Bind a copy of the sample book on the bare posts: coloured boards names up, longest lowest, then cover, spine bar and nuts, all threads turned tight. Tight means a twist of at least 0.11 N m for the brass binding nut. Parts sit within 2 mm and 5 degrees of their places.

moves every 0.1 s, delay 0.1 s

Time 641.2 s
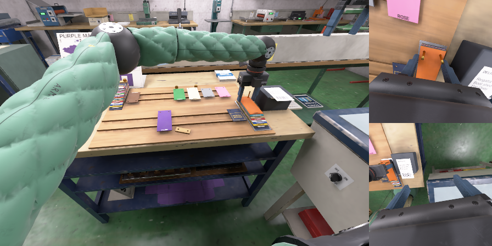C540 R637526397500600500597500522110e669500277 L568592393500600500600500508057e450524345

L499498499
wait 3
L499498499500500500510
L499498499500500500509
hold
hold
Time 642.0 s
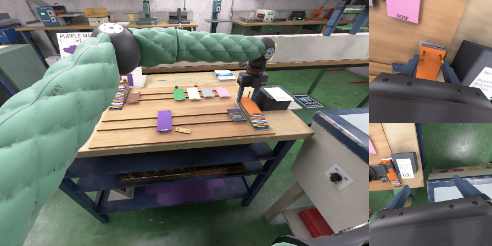C540 R637526397500600500597500522110e669500277 L568592393500600500600500508063e450524345

L499494498
L499487498
L496478498
L491470497
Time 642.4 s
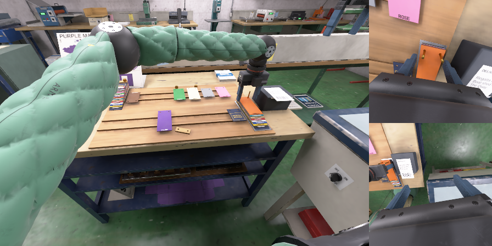C540 R637526397500600500597500522110e669500277 L568591392500600500600500508066e450523345

L479473494e487490499
L462483491e469491500
L451493488e457496501
L447497487e453500500
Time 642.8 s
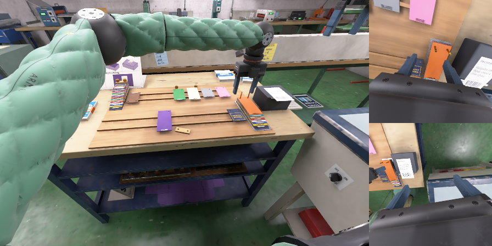C540 R636526397500600500597500522110e668500277 L558580391500600500600500508066e440517344

L446499487e453500498
L447499486e453499495
L446498486e452500493
L445499486e452503492
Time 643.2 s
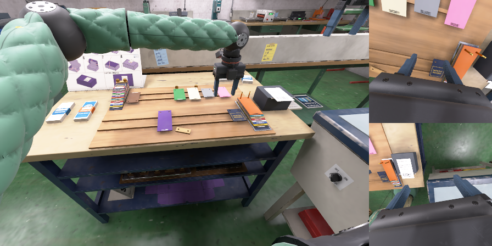C540 R637526397500600500597500522110e669500277 L536580386500600500600500508066e417514342

L444499486e452504490
L445499487e454503488
L444499487e453503485
L446499486e455504484
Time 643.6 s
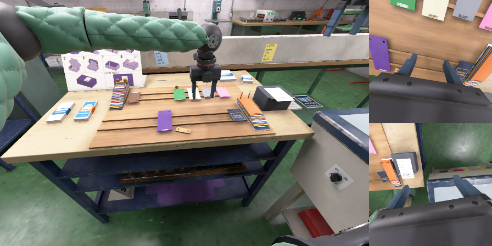C540 R637526397500600500597500522110e669500277 L515580381500600500600500508066e393513337

L445499486e455506482
L445500486e455506480
L449507487e460509481
L455515489e466513484
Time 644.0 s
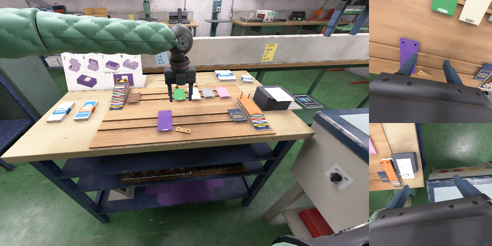C540 R637526397500600500597500522110e670500278 L489580375500600500600500508066e371514328

L468520492
L483519495
L495514497
L498507499
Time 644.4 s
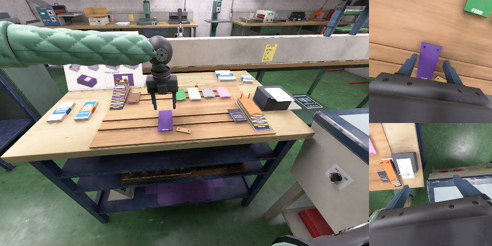C540 R638526397500600500597500522110e670500278 L475588372500600500600500508066e360519323

L499503499
hold
hold
hold
